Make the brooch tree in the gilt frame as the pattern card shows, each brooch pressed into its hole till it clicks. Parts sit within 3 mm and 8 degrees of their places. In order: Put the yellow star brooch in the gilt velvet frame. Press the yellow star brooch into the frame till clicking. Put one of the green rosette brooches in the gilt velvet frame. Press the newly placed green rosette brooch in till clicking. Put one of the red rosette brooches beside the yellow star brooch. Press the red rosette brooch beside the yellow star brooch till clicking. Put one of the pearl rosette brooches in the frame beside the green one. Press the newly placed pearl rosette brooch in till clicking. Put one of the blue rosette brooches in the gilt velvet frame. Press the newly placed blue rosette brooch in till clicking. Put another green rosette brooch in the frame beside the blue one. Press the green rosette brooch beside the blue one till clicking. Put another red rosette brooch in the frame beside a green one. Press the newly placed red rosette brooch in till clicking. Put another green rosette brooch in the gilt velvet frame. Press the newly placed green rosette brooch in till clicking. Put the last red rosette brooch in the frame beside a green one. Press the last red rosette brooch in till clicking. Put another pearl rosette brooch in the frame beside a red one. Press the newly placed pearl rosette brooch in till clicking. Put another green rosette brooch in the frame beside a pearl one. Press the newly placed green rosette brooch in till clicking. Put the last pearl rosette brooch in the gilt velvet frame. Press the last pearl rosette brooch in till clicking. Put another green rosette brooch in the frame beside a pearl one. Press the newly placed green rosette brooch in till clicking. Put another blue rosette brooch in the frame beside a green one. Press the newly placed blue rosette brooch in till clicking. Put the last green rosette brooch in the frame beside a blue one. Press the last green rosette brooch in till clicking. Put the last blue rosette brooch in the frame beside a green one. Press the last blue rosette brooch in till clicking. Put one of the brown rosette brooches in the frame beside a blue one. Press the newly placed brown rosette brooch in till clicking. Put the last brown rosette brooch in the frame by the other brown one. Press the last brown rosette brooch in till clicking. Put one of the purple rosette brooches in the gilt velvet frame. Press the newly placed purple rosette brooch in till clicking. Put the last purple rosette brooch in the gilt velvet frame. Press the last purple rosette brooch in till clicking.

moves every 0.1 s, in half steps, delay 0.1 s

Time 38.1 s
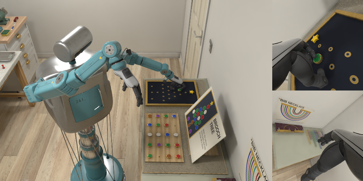C541 R489692465500600500561500420096t515488623i521606624m504606625e416687482 L572841644502600500400502504022t516479606i517429604m506456574e482763647

Li499495506
L493518502
L493502502i498494507
L493484497
L490474475501504503500i499494505
